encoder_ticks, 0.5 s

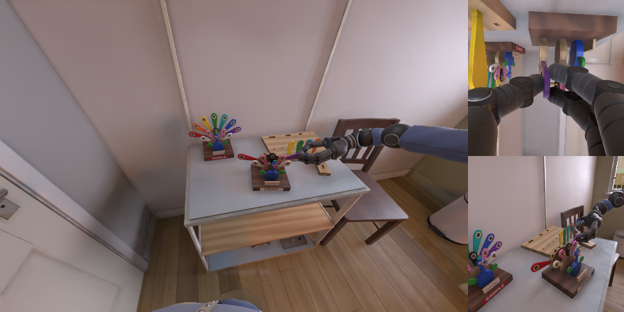R joints 103 62 -121 102 -14 58 -27, 711 -216 878, -19 93 -32, -98 -18 3, 0, tips 0 -12 176, 15 11 178, -15 11 178. Torso joints 512. Base. Camera 139 5 1336, 74 12 -66, 15 -99 -1
3224,2758,668,3211,1889,2713,1739,0,0,-12,176,15,11,178,-15,11,178,512,0,0,2048

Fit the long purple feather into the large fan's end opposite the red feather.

3248,2743,661,3229,1856,2678,1735,0,0,2,170,15,-1,173,-15,0,173,512,0,0,2048
